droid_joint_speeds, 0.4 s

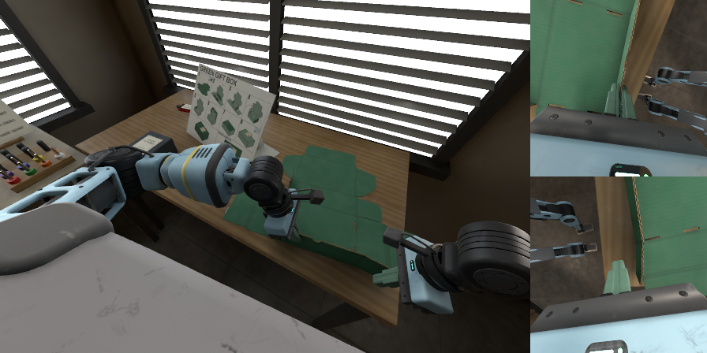R joints 111 54 -103 130 82 -64 -17, 369 -162 78, 0 27 -96, 100 4 1, 0. L joints 88 35 -79 117 73 -71 -9, 406 35 66, 1 -42 -91, -100 -4 0, 3. Torso joints 428. Base. Head 22 48. Camera 175 29 536, 62 25 -74, 37 -93 0

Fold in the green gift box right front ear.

[0.00, -0.02, -0.05, -0.42, 0.18, 0.08, -0.44, 1.00, 0.00, 0.00, 0.00, 0.00, 0.00, 0.00, 0.00, 1.00, 0.000, 0.000, 0.000, 0.000, 0.00, 0.00]
